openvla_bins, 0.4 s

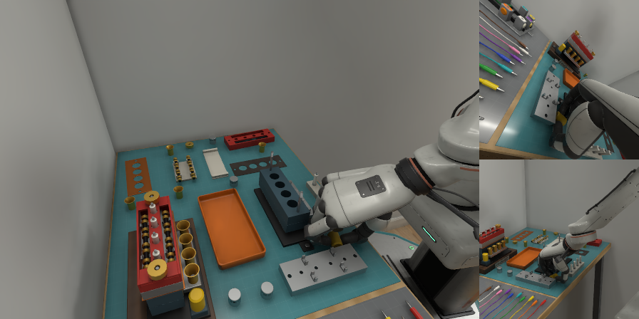R 189 170 555, -9 68 72, -99 -2 -11, 5, tips 24 46 154, 26 84 156, 9 62 100, -14 57 90, -30 56 81. Base. Camera 462, 1 -81 -59

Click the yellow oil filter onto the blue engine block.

128 126 126 128 128 128 0 128 124 130 128 132 130 128 128 124 128 129 124 128 129 124 128 128 128
